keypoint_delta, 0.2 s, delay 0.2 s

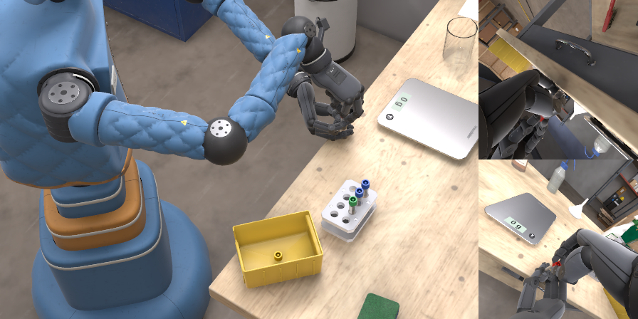R 138 1328 1178, 1 100 -1, 81 -1 -58, 6, tips 15 34 122, 24 56 123, 6 58 125, -14 43 56. L 149 1379 1179, 94 3 -33, 32 -33 89, 0, tips 27 -50 119, 25 -60 123, 6 -32 81, -13 -49 118. Camera 1409, -6 78 62, 100 7 0

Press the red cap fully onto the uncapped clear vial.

R495506502503501496493501503t509528487i499488495m500483491r500500500 L507500498501499504499501496t500485491i499512496m500494511r501509494
